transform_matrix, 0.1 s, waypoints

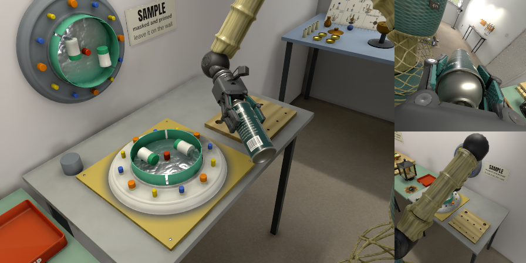R 526 -200 215, -39 86 -31, 86 47 21, 64. Base. Camera 577 494 691, 9 -80 -59, -100 -9 -3
matrix: -0.328 0.859 -0.395 0.526 0.185 0.468 0.864 -0.200 0.927 0.210 -0.312 0.215; gripper: 0.064
base: 0.000 0.000 0.000

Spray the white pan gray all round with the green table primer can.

matrix: -0.337 0.816 -0.469 0.503 0.228 0.554 0.800 -0.159 0.913 0.163 -0.373 0.208; gripper: 0.055
